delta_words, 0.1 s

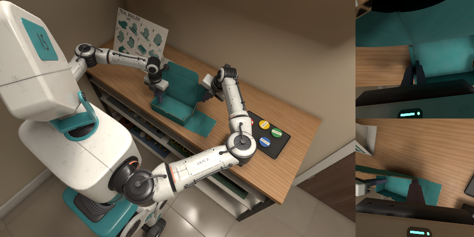R 117 776 641, -24 92 31, 79 37 -48, 0. L -128 881 723, 0 100 0, 83 0 -56, 9. Base. Camera 1701, -2 83 56, 100 2 0

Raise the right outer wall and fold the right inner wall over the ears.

R left 6 up 1 near 24 tipaway 0 open 1 L left 1 down 7 near 1 tipaway 0 close 1
